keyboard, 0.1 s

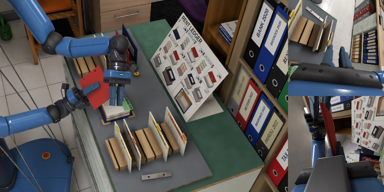R -133 1124 1024, 83 -49 29, 46 87 15, 8. L -54 1089 911, -2 66 -75, -81 -45 -37, 22. Base. Camera 1309, 4 75 66, 100 -5 0

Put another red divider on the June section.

R> d3 f6 w6 k1 e1 j4 x8 L> d2 f9 s8 i2 e1 l3
